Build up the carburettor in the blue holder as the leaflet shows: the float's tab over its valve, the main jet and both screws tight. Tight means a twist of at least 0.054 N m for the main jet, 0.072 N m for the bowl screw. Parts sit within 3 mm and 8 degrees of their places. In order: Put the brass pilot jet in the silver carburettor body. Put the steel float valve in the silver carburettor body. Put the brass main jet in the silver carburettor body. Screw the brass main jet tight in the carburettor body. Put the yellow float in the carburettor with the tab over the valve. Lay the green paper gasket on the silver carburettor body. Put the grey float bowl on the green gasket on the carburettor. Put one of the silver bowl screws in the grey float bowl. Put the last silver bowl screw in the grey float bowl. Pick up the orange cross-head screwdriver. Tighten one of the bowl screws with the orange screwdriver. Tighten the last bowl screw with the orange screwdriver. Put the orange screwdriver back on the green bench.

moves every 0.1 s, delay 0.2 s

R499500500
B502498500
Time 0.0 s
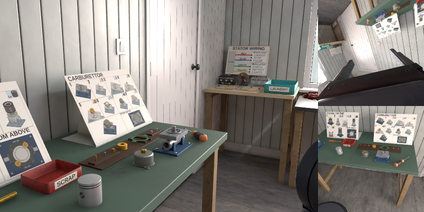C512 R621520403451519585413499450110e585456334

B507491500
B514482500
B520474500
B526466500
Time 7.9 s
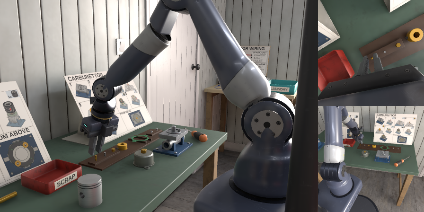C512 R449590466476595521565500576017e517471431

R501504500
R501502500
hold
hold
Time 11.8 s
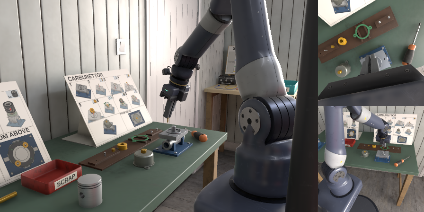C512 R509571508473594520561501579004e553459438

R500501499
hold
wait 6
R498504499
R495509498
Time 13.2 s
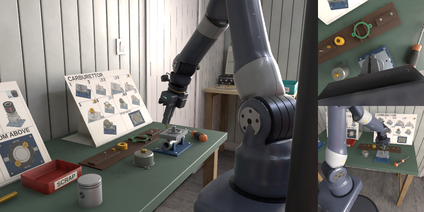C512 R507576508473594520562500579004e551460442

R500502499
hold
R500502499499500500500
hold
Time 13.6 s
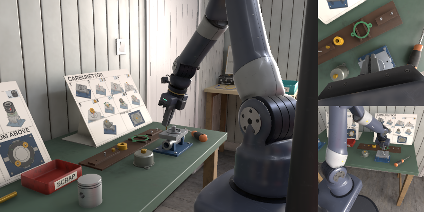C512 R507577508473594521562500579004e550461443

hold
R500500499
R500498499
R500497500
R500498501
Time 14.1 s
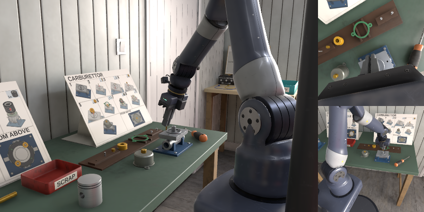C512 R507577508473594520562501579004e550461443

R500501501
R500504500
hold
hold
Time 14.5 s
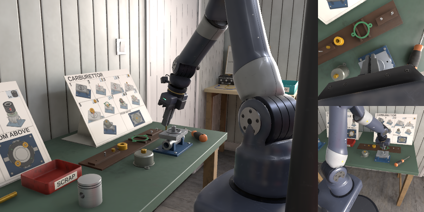C512 R507577508473594520562501579004e550461443

R500500499
R501498499
R501497499
R502498499
R502502499
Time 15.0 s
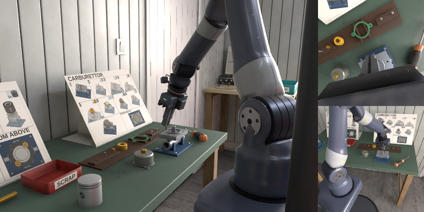C512 R507577508473594520562501579004e550461443

R501504499
hold
R501502499
hold
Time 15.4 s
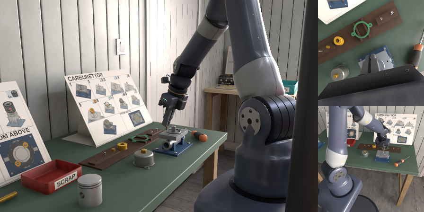C512 R507577508473594520562501579004e550461443

hold
R501500499
R501498499
R500497499
R500498499
R500501500
R500504500
hold
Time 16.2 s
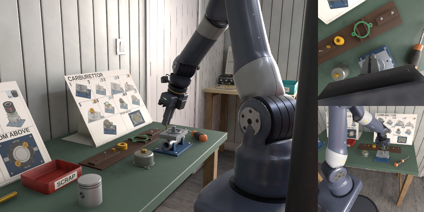C512 R507577507473594520562501579004e550461442

hold
R500500499
R500498500
R501497501
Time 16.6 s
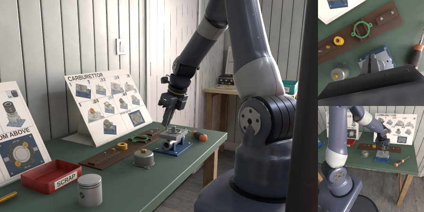C512 R507577507473594520562501579004e550461443

R502498501
R501501501
R501504500
hold
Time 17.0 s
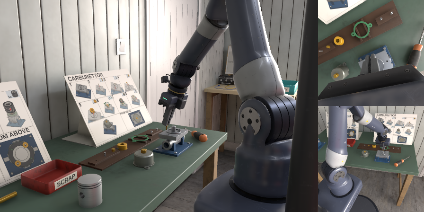C512 R507577508473594520562501579004e550461443

hold
R501500500
R501498499
R500497499
hold
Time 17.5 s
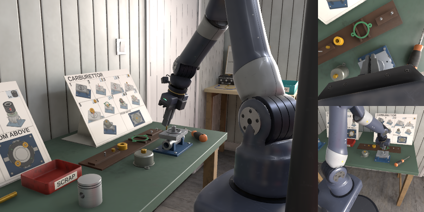C512 R507577508473594520562501579004e550461443

R500501499
R500504500
hold
hold
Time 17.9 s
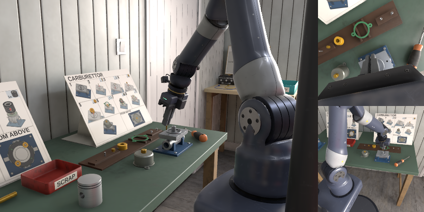C512 R507577508473594520562501579004e550461443

R501499499
R500497500
hold
R499499500
R499502500
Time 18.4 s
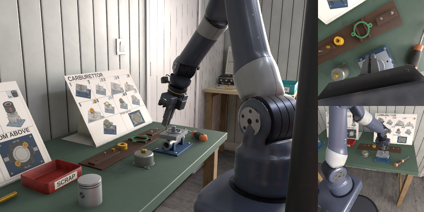C512 R507577508473594520562501579004e550461443

R499504500
hold
hold
R501499499
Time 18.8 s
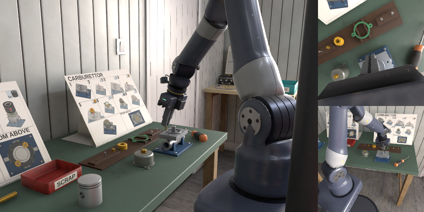C512 R507577508473594520562501579004e550461443

R501497500
hold
R501499501
R501502501
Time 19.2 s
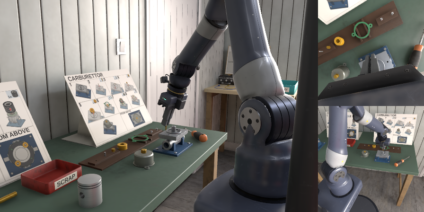C512 R507577508473594520562501579004e550461443

R501504500
hold
hold
R501500499
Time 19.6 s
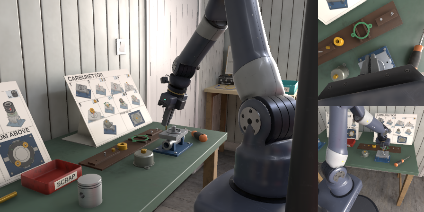C512 R507577508473594520562501579004e550461443

R501497499
R502497498
R503499498
R503502498
R502504499
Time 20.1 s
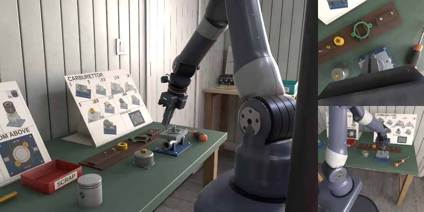C512 R507577508473594520562501579004e550461443

hold
hold
R501499499
R501497499
R501497498
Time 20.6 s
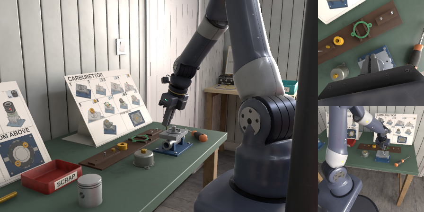C512 R507577508473594520562501579004e550461443

hold
R500502498
R500504499
R501504499
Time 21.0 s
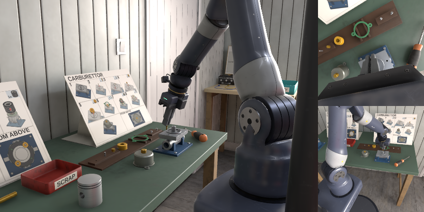C512 R507577507473594520562501579004e550461442

hold
hold
R501499499
R501497499
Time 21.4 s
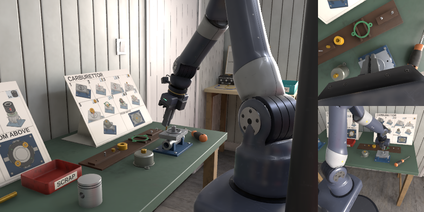C512 R507577507473594520562501579004e550461443

hold
R500499499
R500502500
R500504500
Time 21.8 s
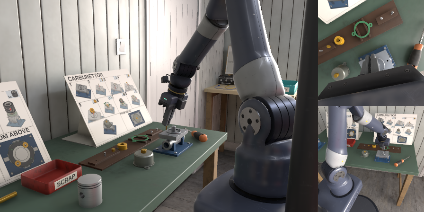C512 R507577507473594520562501579004e550461442

hold
hold
R500499500
R500497500
hold
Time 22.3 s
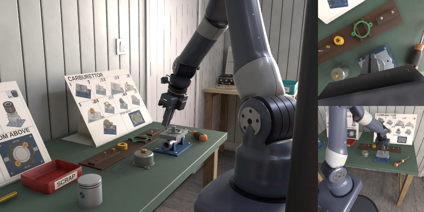C512 R507577507473594520562501579004e550461443

R499499500
R499502501
R500503501
R501502500
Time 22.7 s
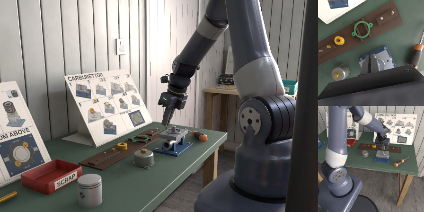C512 R507577507473594520562501579004e550461443

hold
hold
R500499499
R501497500
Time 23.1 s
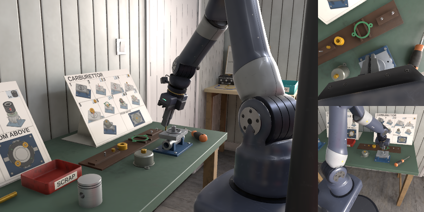C512 R507577507473594520562501579004e550461443

R502497502
R503499503
R502502501
R501504500
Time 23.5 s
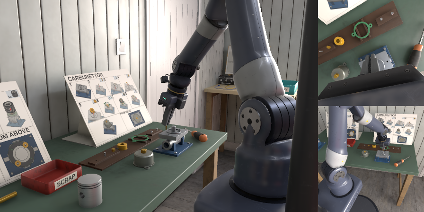C512 R507577508473594520562501579004e550461443

hold
hold
R500499500
R500497500
R501497499
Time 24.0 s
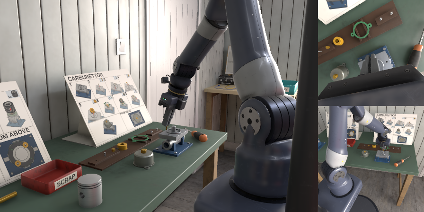C512 R507577508473594520562501579004e550461443

R502499499
R502502499
R501504499
hold
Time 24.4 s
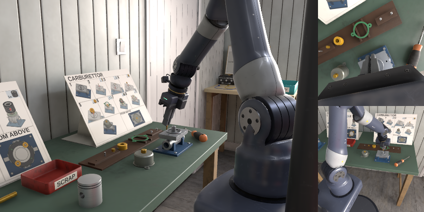C512 R508577508473594520562501579004e550461443

hold
R500498499
R499495498
hold
hold
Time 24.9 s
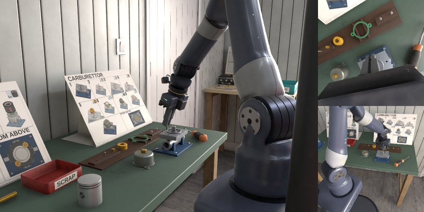C512 R507577508473594520562501579004e550461443

R500499500
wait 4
R500500499
hold
hold
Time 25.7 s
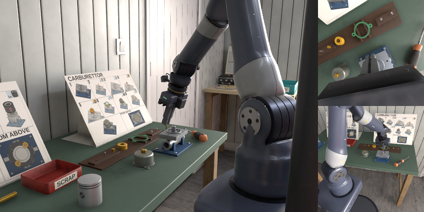C512 R507576508473594520562501579004e550461442

hold
R500498500
R500496500
R502497499
R504499498
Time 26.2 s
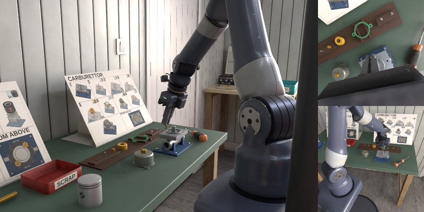C512 R507576508473594520562501579004e550461442

R505500497
R505501497
R503503498
R501505500
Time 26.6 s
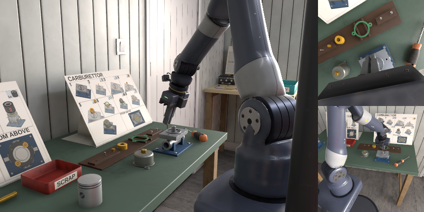C512 R508575507473594520562501579004e551460441

R500506500
R501505500
R501503499
hold
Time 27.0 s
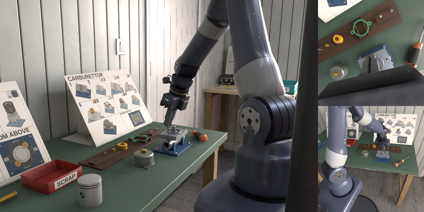C512 R509578506473594520562501579004e551461442

hold
hold
R500503500
R500505500
R500505500
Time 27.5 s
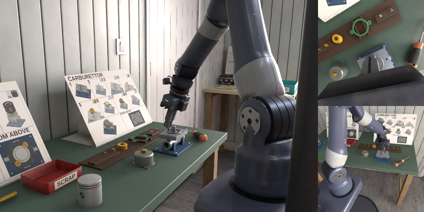C512 R509578506473594520562501579004e551461443

R500504499
hold
hold
R501501500500500500514
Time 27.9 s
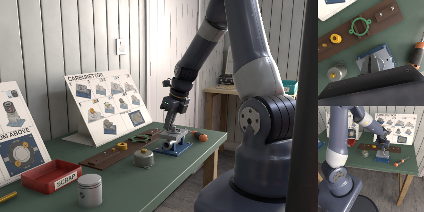C512 R509580506473594520562501579004e550462444

R501501500500500500507
R500500500
hold
hold
